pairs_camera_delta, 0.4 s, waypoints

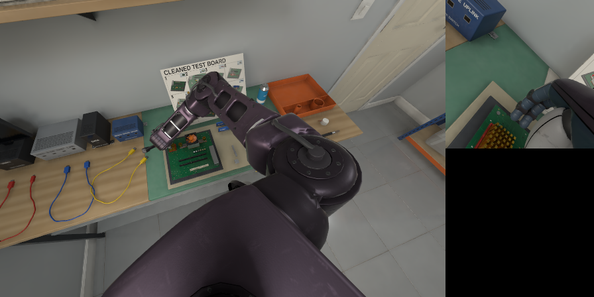R -260 -25 730, 1 48 88, -31 -83 45, 32, tips 13 17 104, 20 61 105, 5 62 105, -8 33 55, -18 32 50. Base. Head -42 62. Camera 703, 0 -47 -88

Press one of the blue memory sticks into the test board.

position x=+9 y=-35 z=-58 rotation rx=+2.8 ry=-2.8 rz=+1.4 grip=-13 thumb thumb_x=+0 thumb_y=+8 thumb_z=+0 index index_x=+0 index_y=-6 index_z=+1 middle middle_x=+0 middle_y=-6 middle_z=+0 ring ring_x=+0 ring_y=+1 ring_z=+0 little little_x=+0 little_y=+1 little_z=+0 | base forward=+0 left=+0 turn_left=+0.0
